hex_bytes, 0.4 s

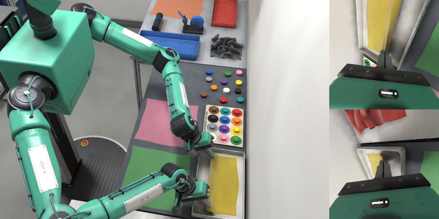R 147 1057 477, 59 80 -11, -79 60 14, 2. L 183 1056 683, 59 80 -11, -79 60 14, 2. Base. Camera 1092, 0 75 66, 100 0 0

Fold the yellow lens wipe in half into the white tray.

7F78538128448127F8FFF80685A80C83F7EF80EFFF800800800
